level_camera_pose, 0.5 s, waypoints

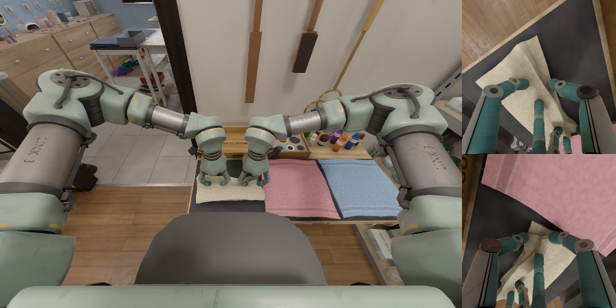R 82 513 317, 0 100 0, 0 0 -100, 38, tips 0 -27 147, 23 13 147, -24 13 147. L -59 512 316, 0 100 0, -1 0 100, 38, tips 0 27 147, 23 -13 147, -24 -13 147. Base. Head 0 49. Camera 540, 0 75 66, 100 0 0
R521628329500600500500500400038t500500500i500500500m500500500 L485628329500600500499500600038t500500500i500500500m500500500 B500500500 E500500

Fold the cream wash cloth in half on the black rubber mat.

R521629329500600500500500400025t500508500i493496500m506497500 L485628329499600500499500600026t500493500i495503500m506504500
